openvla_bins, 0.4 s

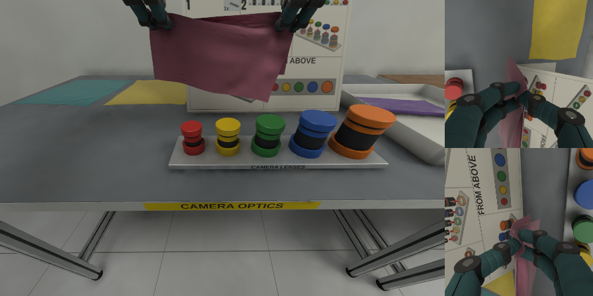R 101 -200 232, -1 42 91, 1 91 -42, 0, tips 0 -6 144, 12 7 146, -12 6 145. L -98 -202 231, 0 42 91, 0 -91 42, 0, tips 0 7 144, 12 -6 145, -12 -4 146. Base. Head 0 40. Camera 196, 0 -77 -64

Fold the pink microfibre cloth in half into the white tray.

128 128 128 128 128 128 0 128 128 128 128 128 128 128 128 128 128 128 128 128 128 128 0 128 128 128 128 128 128 128 128 128 131 70 129 128 128
